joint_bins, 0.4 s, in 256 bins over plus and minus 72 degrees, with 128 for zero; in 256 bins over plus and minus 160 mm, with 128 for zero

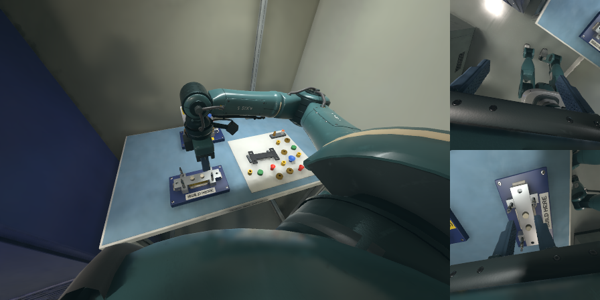R joints 73 46 -71 121 -97 101 0, 382 -163 114, 1 0 -100, -95 30 -1, 31. L joints 148 56 -109 121 -48 99 -116, 300 217 336, 0 0 -100, 0 -100 0, 110. Torso joints 453. Base. Head -34 46. Camera 96 -45 478, 58 -40 -71, -57 -82 0

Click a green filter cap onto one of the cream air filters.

119 157 131 142 127 120 114 72 128 128 128 128 128 128 128 255 128 128 128 128 128 128
